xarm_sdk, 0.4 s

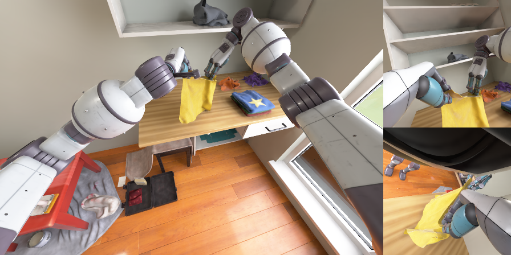R 907 -105 1049, 27 28 -92, -73 68 -1, 0, tips 19 44 154, 29 59 154, 6 60 154. L 780 19 1118, 62 -31 -72, -78 -14 -62, 0, tips 21 -48 154, 32 -63 155, 5 -58 153. Base. Head 0 46. Camera 229 0 1351, 69 0 -72, 0 -100 0
right.set_servo_cartesian([906.8, -105.1, 1049.4, -179.2, 22.9, -132.5])
right.set_gripper_position(0)
right.move_thumb(19.4, 43.7, 153.8)
right.move_index(29.2, 59.4, 153.8)
right.move_middle(6.0, 59.5, 154.4)
left.set_servo_cartesian([780.0, 18.7, 1117.9, -139.4, -19.1, -95.4])
left.set_gripper_position(0)
left.move_thumb(21.0, -47.8, 154.3)
left.move_index(32.1, -63.0, 155.1)
left.move_middle(5.3, -57.9, 153.2)
base.move(0.0, 0.0, 0.0)
head.move(0.0, 46.1)

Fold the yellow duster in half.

right.set_servo_cartesian([895.1, -73.8, 1039.9, -179.0, 24.5, -132.4])
right.move_thumb(25.3, 76.4, 141.0)
right.move_index(27.8, 40.5, 145.2)
right.move_middle(6.6, 50.4, 148.8)
left.set_servo_cartesian([765.5, 55.1, 1091.0, -139.5, -19.0, -95.4])
left.move_thumb(25.4, -80.7, 140.2)
left.move_index(28.0, -41.4, 145.6)
left.move_middle(6.6, -50.5, 149.2)
base.move(-0.1, -0.2, 0.0)
